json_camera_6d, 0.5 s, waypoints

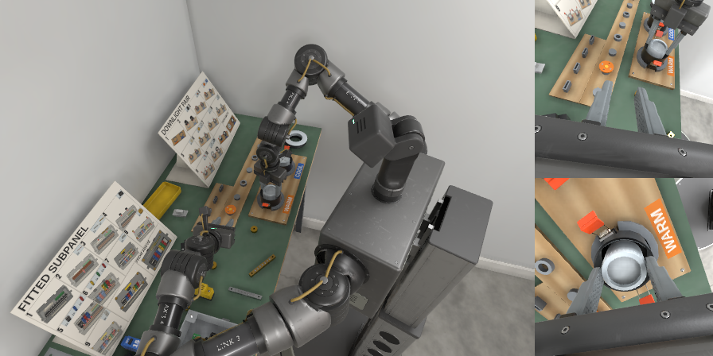R 12 42 1247, 2 66 75, 82 41 -39, 56. L -132 137 1037, 18 -25 95, 98 14 -15, 30. Base. Camera 1024, -2 -66 -75
{"right": {"position": [0.012, 0.042, 1.247], "rotation": [0.569, -0.622, 0.538, 0.822, 0.415, -0.390], "gripper": 0.056}, "left": {"position": [-0.132, 0.137, 1.037], "rotation": [0.094, -0.957, -0.274, 0.979, 0.139, -0.149], "gripper": 0.030}, "base": [0.000, 0.000, 0.000]}

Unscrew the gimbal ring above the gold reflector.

{"right": {"position": [0.011, 0.042, 1.247], "rotation": [-0.512, -0.635, 0.578, 0.859, -0.392, 0.330], "gripper": 0.046}, "left": {"position": [-0.132, 0.137, 1.037], "rotation": [0.094, -0.957, -0.274, 0.979, 0.138, -0.149], "gripper": 0.030}, "base": [0.000, 0.000, 0.000]}
